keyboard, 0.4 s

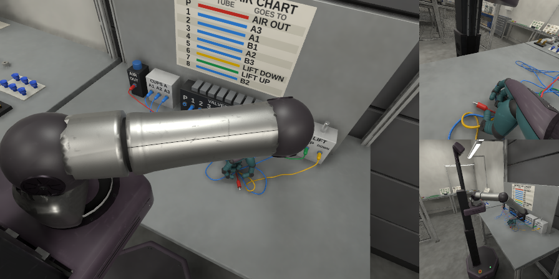R 143 686 421, 4 92 -39, -99 0 -10, 13, tips 17 27 106, 17 67 108, 6 43 74, -10 40 66, -21 39 59. Base. Camera 1584, 5 76 65, 100 -7 0

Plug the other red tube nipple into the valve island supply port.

> a2 f19 s9 e1
